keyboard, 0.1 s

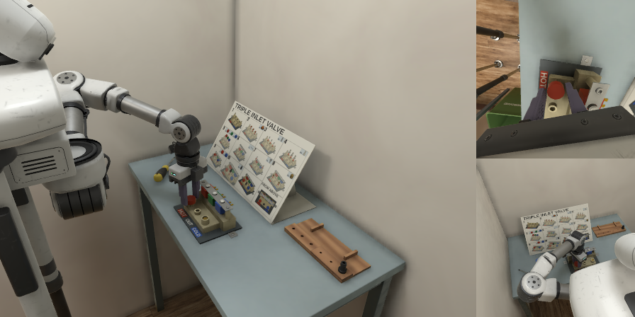R -138 594 865, 0 100 -1, 61 1 79, 38. Base. Camera 646, 1 47 88, 100 -1 0

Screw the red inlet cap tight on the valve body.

> x11
